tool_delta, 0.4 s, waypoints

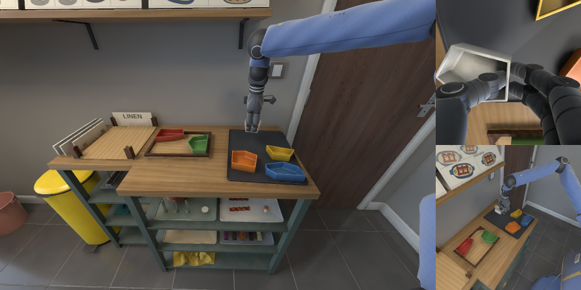R 167 366 696, 3 99 11, -23 11 -97, 0, tips 0 -11 176, 15 10 177, -15 9 177. Base. Head -11 34. Camera 479, 0 56 83, 100 0 0

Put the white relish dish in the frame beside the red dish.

R359536495500505546500t500524487i500482492m500482491 B500500500 E500500
